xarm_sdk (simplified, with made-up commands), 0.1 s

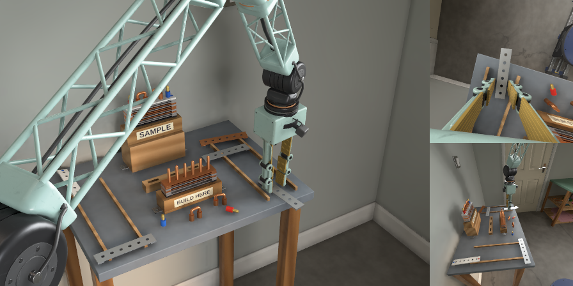R 473 -775 832, 4 1 -100, -15 99 0, 40. Base. Camera -597 18 1795, 74 -41 -53, -49 -87 -1
arm.set_servo_cartesian([472.7, -775.2, 831.6, 179.8, 2.1, -171.1])
arm.set_gripper_position(195)
base.move(0.0, 0.0, 0.0)

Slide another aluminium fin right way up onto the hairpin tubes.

arm.set_servo_cartesian([472.0, -774.5, 825.6, 179.8, 2.1, -171.1])
arm.set_gripper_position(108)
base.move(-0.1, 0.0, 0.0)
